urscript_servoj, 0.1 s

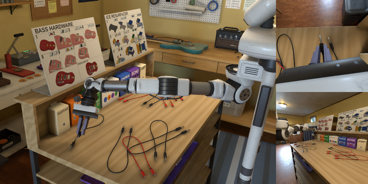R joints -52 100 112 52 106 87 -104, 811 449 923, -13 60 -79, 98 22 1, 12. Torso joints 621. Base. Camera 67 1304 1600, 43 -81 -39, -87 -48 3
servoj([-0.8998, 1.7466, 1.9554, 0.9052, 1.8457, 1.5184, -1.8117])
rq_move(226)
set_torso([0.621])
set_base([0.000, 0.000, 0.0000])

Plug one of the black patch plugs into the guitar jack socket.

servoj([-1.0181, 1.8035, 1.9304, 1.1268, 1.8753, 1.3824, -1.6848])
rq_move(255)
